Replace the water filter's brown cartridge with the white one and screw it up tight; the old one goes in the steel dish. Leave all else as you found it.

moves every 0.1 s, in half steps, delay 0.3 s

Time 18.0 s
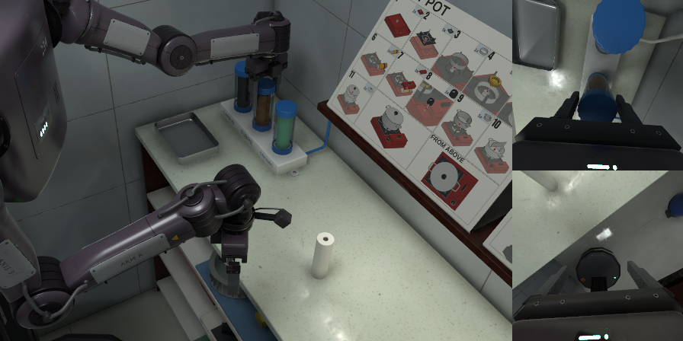C542 R502728431500600500501500400110e424694389 L519731583500600500585500553068e462664524

L497496498500608500500
L497496498500606500500
L497496498501606498500
L497498498501606498500
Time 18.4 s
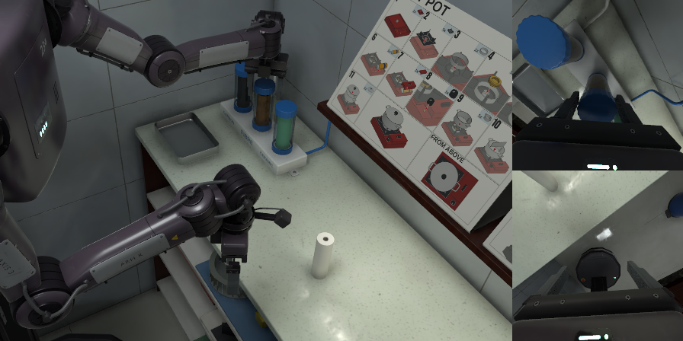C542 R502728431500600500501500400110e424694389 L519731583500600500593500462068e454672525

L498498496500608500500
L499498497500608500500
L498498499500606500500
L497498498500606500500
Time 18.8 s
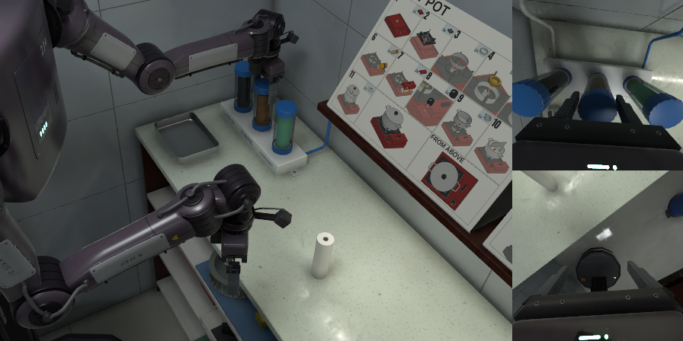C542 R502728431500600500501500400110e424694389 L519731583500600501534501406068e449676525

L497496498500608500500
L498496499500608500500
L499496497500608500500
L498496496500606500500
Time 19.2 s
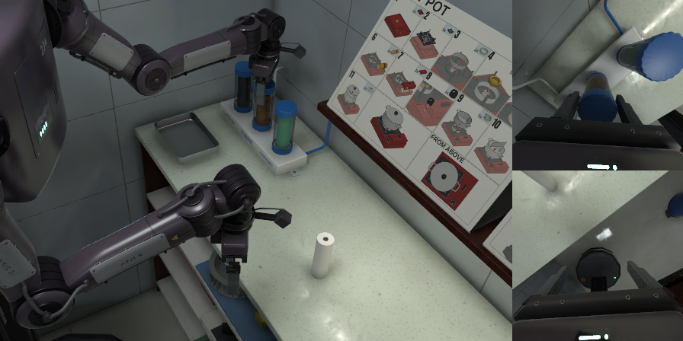C542 R502728431500600500501500400110e424694389 L519732583500600500453500412068e448676526

L497498498500602500460
L497498498498580499460
L498498496498554499460
L498496496501528498500
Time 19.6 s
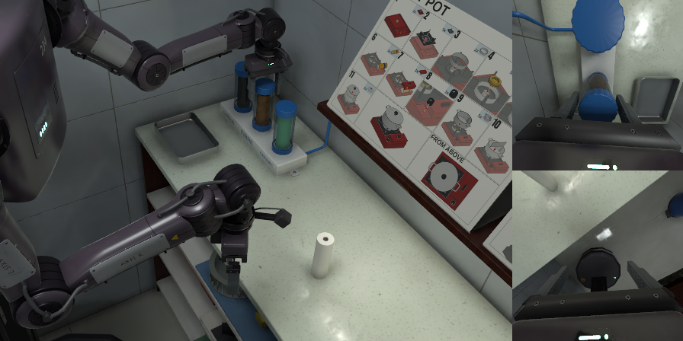C542 R502728431500600500501500400110e424694389 L519731583500600501406500466068e447675528

hold
L498496496500500500460
L498496496500498500490
L498496496500498500490
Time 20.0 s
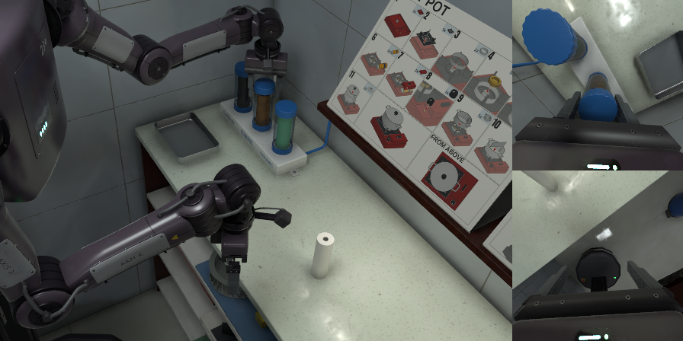C542 R502728431500600500501500400110e424694389 L519731583500600500401500510058e448673530

L498496496500500500490
hold
hold
L498496496500452500500
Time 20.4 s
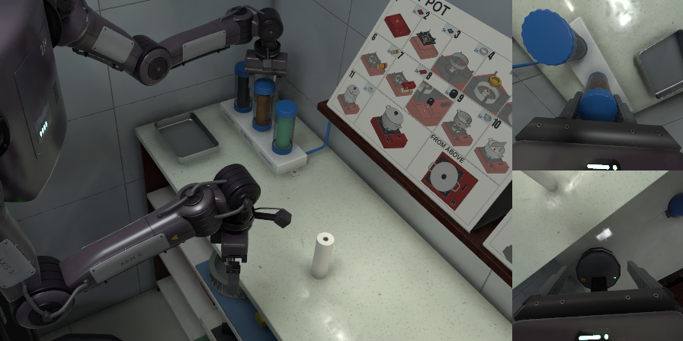C542 R502728431500600500501500400110e424694389 L519731583500600500400500510057e448673530

L498496496500406500500
L498496496500394500500
L498496496498392499500
L498496496498390499500
L498496496500390500500
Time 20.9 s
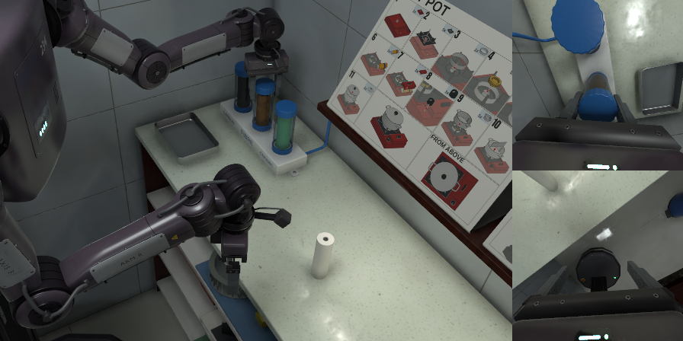C542 R502728431500600500501500400110e424694389 L519731583500600501410500456057e447675528

L498496496500390500500
L498496496500390500500
L498496496500390500500
L499496497501390498500
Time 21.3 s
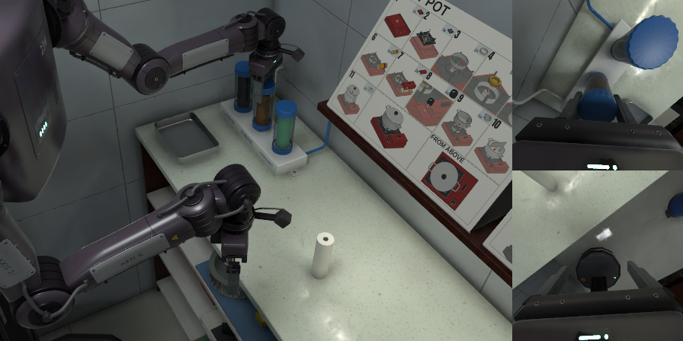C542 R502728431500600500501500400110e424694389 L519731583500600500463500407057e448676526

L499496497501390498500e526480498
L499496497501392498500
L499496497500390500500
L499496497498390499500
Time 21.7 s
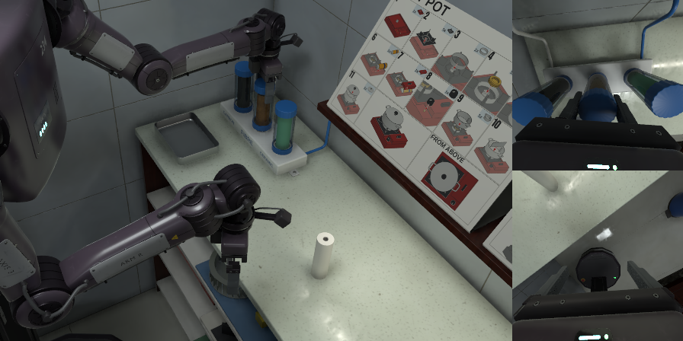C542 R502728431500600500501500400110e424694389 L519731583500600500554500416057e451675525

L498496499499390497500
L498496499501390498500
L498496499501390498500
L498496499499390497500
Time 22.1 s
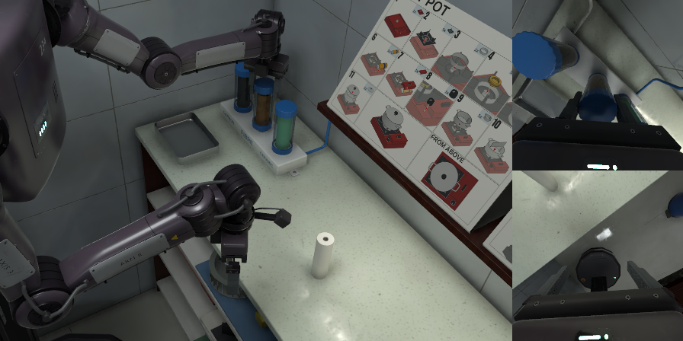C542 R502728431500600500501500400110e424694389 L519731583500600500599500483057e456670525

L498496499499390497500
L498496499501390498500
L497496498501392498500
L497496498501396498511
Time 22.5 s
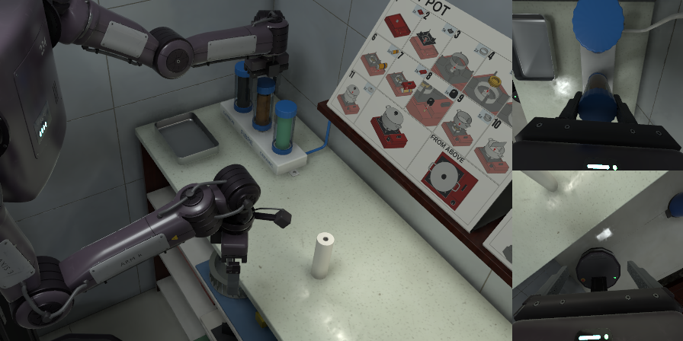C542 R502728430500600500501500400110e424694389 L519731583500600500578500562057e463662525

L497496498501418498500
L497496498501446498500
L497496498501472498500
L498496496501498498500
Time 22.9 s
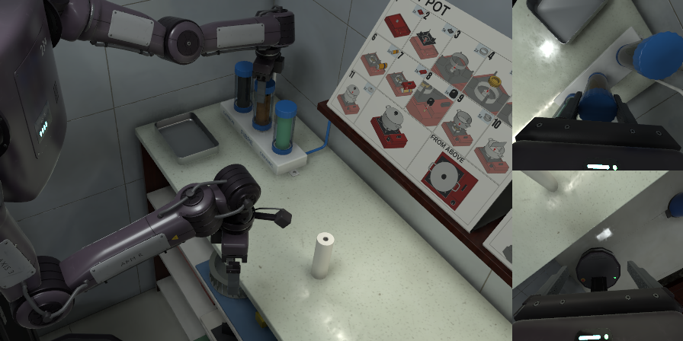C542 R502728431500600500501500400110e424694389 L519731583500600500521500598057e466657525

L498496496500546500500
L497496498500590500500
L494498498501606498500e482530498
L495498497501608498500
